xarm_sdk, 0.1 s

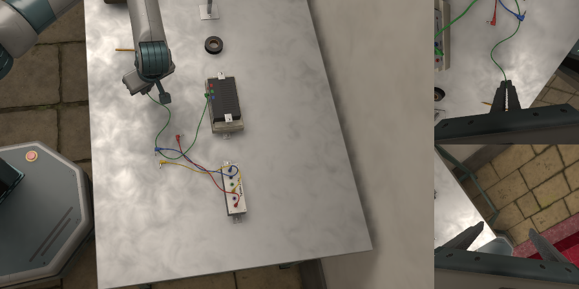R 694 -76 212, 0 0 -100, 0 -100 0, 128. L 340 471 73, -24 10 -96, -38 -93 0, 6. Camera 748 31 1179, -12 35 -93, 85 53 8
right.set_servo_cartesian([693.8, -75.8, 212.5, 179.8, 0.1, 0.0])
right.set_gripper_position(850)
left.set_servo_cartesian([339.8, 470.6, 73.4, 179.9, 15.3, -22.1])
left.set_gripper_position(39)

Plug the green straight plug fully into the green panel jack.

right.set_servo_cartesian([694.0, -75.8, 212.3, 179.9, 0.1, 0.0])
left.set_servo_cartesian([415.0, 450.4, 88.2, 179.8, 14.8, -17.2])
left.set_gripper_position(0)
